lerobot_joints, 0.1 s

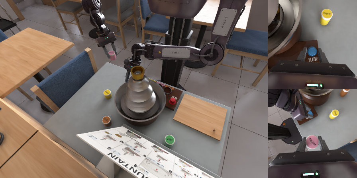R joints 45 100 -83 132 -38 -1 -134, 297 -285 922, 17 38 -91, 92 -39 1, 42. L joints 29 7 -90 88 3 -76 -102, 354 -134 803, 49 -9 -87, -20 -98 -1, 39. Torso joints 810. Base. Camera 802 230 1455, -49 -37 -79, -52 85 -8
{"right_j1.pos": 45.4, "right_j2.pos": 100.4, "right_j3.pos": -82.6, "right_j4.pos": 131.8, "right_j5.pos": -37.6, "right_j6.pos": -1.3, "right_j7.pos": -133.7, "right_grip.pos": 38, "left_j1.pos": 28.9, "left_j2.pos": 6.8, "left_j3.pos": -90.4, "left_j4.pos": 88.4, "left_j5.pos": 2.6, "left_j6.pos": -76.1, "left_j7.pos": -102.4, "left_grip.pos": 35, "t1.pos": 810.2, "forward.pos": 0.0, "left.pos": 0.0, "turn_left.pos": 0.0}

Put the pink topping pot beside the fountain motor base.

{"right_j1.pos": 49.6, "right_j2.pos": 100.3, "right_j3.pos": -75.6, "right_j4.pos": 132.1, "right_j5.pos": -45.4, "right_j6.pos": 2.6, "right_j7.pos": -125.5, "right_grip.pos": 33, "left_j1.pos": 29.0, "left_j2.pos": 8.9, "left_j3.pos": -89.7, "left_j4.pos": 94.8, "left_j5.pos": 1.9, "left_j6.pos": -80.4, "left_j7.pos": -102.4, "left_grip.pos": 53, "t1.pos": 810.2, "forward.pos": 0.0, "left.pos": 0.0, "turn_left.pos": 0.0}
